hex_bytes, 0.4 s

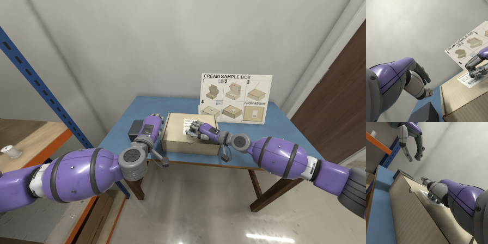R 67 465 418, -44 81 39, -62 -59 53, 0, tips 65 96 80, 23 80 105, 5 81 109, -13 78 106. L -96 360 388, 7 68 73, -10 73 -67, 18, tips 15 -30 124, 21 -63 125, 5 -63 125, -12 -64 121. Base. Head -6 41. Camera 532, 0 65 76, 100 0 0

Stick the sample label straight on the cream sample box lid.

91892F8D38077C3843FFF8008008008008008007FB81380C800800800800800800800800800D0B800800800800800800800800800800800800800800800800800
